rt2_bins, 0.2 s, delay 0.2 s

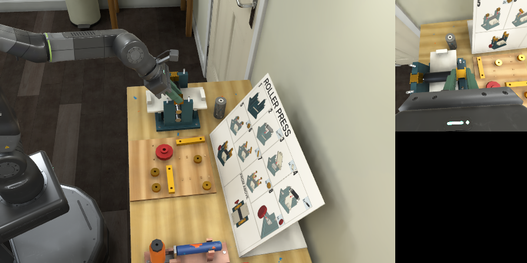R 592 -153 146, 52 -23 -82, -40 -92 0, 22. Base. Camera 198 -833 937, 37 52 -77, 85 -52 5

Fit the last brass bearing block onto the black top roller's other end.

0 128 128 121 127 128 128 255 128 128 128
